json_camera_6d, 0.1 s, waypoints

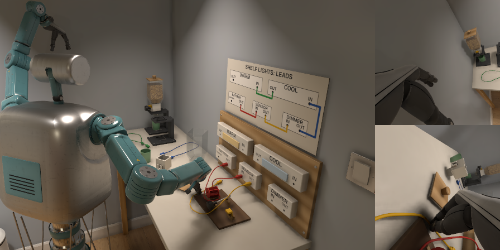R 50 292 1226, 36 77 53, -54 -29 79, 0, tips 14 44 125, 16 52 126, 6 44 65. L -690 -417 1505, 0 94 34, -34 32 -88, 96, tips 15 12 123, 21 -106 124, 4 -106 125. Base. Camera 706, 0 -94 -34
{"right": {"position": [0.050, 0.292, 1.226], "rotation": [-0.765, 0.566, -0.307, -0.535, -0.292, 0.793], "gripper": 0.000, "thumb": [0.014, 0.044, 0.125], "index": [0.016, 0.052, 0.126], "middle": [0.006, 0.044, 0.065]}, "left": {"position": [-0.690, -0.417, 1.505], "rotation": [0.939, 0.116, -0.324, -0.344, 0.317, -0.884], "gripper": 0.096, "thumb": [0.015, 0.012, 0.123], "index": [0.021, -0.106, 0.124], "middle": [0.004, -0.106, 0.125]}, "base": [0.000, 0.000, 0.000]}

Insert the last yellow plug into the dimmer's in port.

{"right": {"position": [0.039, 0.296, 1.222], "rotation": [-0.759, 0.569, -0.317, -0.545, -0.289, 0.787], "gripper": 0.000, "thumb": [0.016, 0.059, 0.119], "index": [0.019, 0.036, 0.119], "middle": [0.006, 0.045, 0.063]}, "left": {"position": [-0.690, -0.417, 1.505], "rotation": [0.939, 0.120, -0.323, -0.344, 0.318, -0.883], "gripper": 0.096, "thumb": [0.015, 0.012, 0.123], "index": [0.021, -0.106, 0.124], "middle": [0.004, -0.106, 0.125]}, "base": [0.000, 0.000, 0.000]}
